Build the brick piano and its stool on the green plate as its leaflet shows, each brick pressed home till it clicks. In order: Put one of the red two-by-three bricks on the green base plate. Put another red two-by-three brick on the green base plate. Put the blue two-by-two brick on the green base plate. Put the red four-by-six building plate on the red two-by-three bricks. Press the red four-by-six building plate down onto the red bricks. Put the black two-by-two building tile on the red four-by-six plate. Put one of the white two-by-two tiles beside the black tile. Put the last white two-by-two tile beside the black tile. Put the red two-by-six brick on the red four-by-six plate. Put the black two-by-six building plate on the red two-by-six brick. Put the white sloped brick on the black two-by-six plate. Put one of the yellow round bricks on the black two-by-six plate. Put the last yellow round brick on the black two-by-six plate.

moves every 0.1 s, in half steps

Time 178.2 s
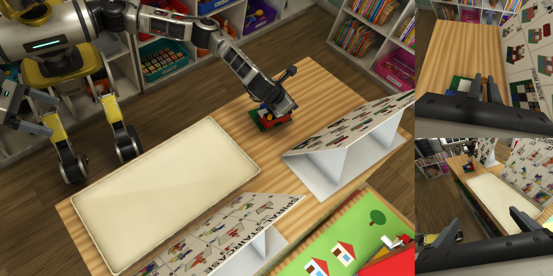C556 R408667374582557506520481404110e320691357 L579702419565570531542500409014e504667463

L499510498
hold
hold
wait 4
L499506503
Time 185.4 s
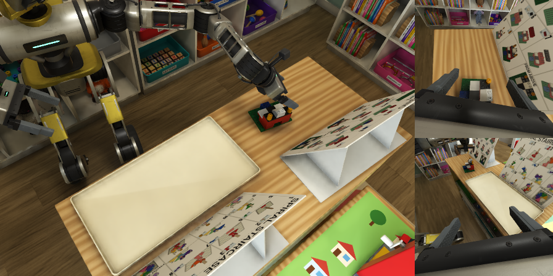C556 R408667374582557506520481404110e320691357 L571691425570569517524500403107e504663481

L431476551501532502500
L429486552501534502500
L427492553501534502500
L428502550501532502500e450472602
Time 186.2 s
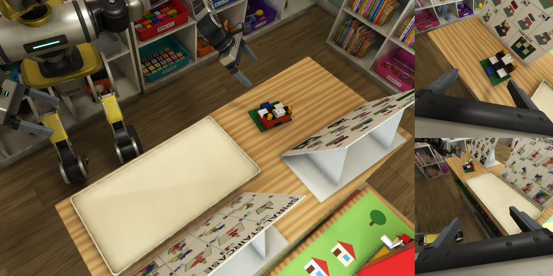C556 R408667374582557506520481404110e320692357 L544691444569570483476500403110e486653523

hold
hold
hold
hold
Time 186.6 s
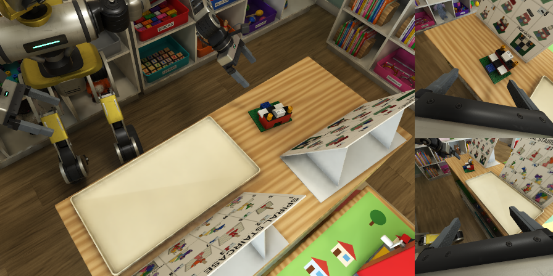C556 R408667374582557506520481404110e320691357 L543692444569570482474500403110e485653524

hold
hold
hold
hold
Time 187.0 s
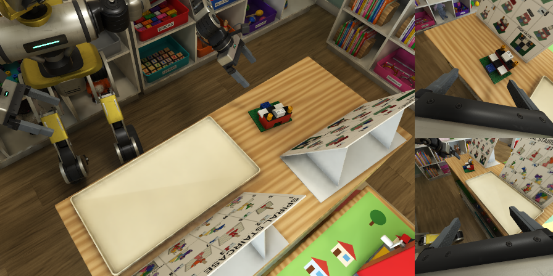C556 R408667374582557506520481404110e320691357 L543692444569570482475500403110e485653524

hold
hold
hold
hold
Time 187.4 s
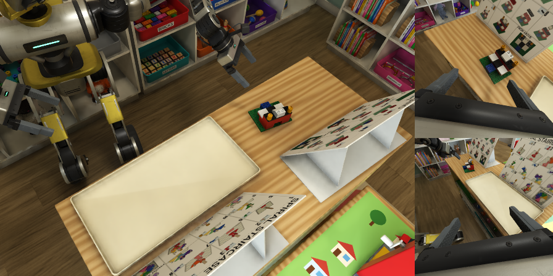C556 R408667374582557506520481404110e320691357 L543692444569570482475500403110e485653524

done
